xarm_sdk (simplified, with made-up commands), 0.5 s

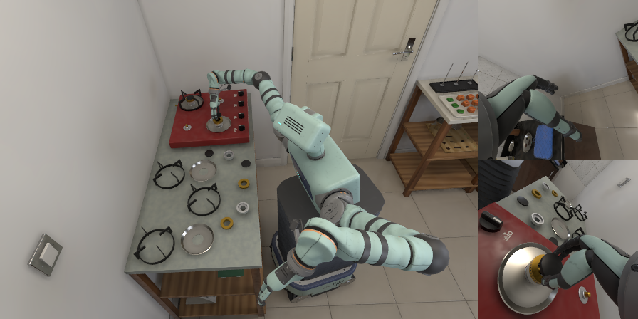R 361 -633 137, 0 0 -100, 50 87 0, 43, tips 13 10 104, 20 65 106, 6 65 105. L 400 426 385, 0 0 -100, -97 -25 0, 81, tips 13 10 103, 18 -89 104, 3 -90 105. Base. Camera 489 643 1118, -12 -67 -73, -96 27 -9
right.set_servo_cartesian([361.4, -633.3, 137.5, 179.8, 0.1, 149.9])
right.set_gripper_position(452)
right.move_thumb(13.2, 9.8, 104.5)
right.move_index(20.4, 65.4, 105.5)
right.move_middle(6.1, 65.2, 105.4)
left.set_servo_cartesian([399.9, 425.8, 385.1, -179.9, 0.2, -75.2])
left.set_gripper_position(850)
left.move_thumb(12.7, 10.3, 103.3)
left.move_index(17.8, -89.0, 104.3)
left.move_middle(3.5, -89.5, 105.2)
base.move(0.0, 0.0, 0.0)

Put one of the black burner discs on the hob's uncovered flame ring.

right.set_servo_cartesian([361.7, -630.8, 137.8, 180.0, 0.1, 149.9])
right.set_gripper_position(295)
right.move_thumb(15.3, 36.6, 98.5)
right.move_index(18.9, 52.6, 103.3)
right.move_middle(5.6, 52.4, 101.6)
left.set_servo_cartesian([399.7, 425.9, 385.1, -179.9, 0.1, -75.2])
base.move(0.0, -0.1, 0.0)
